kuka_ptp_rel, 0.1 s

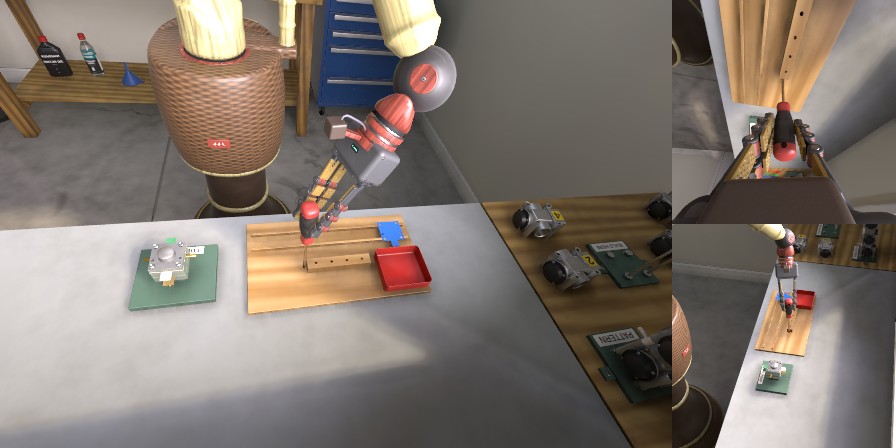R joints -35 29 27 80 -36 59 -52, 604 229 175, 18 -49 -85, 94 34 0, 32. Torso joints 263. Camera 952 172 601, -61 17 -77, 12 98 13

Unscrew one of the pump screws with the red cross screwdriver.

PTP_REL {A1 2.97, A2 -1.08, A3 -0.39, A4 1.16, A5 8.06, A6 -3.18, A7 -8.45}
GRIP(27.6)
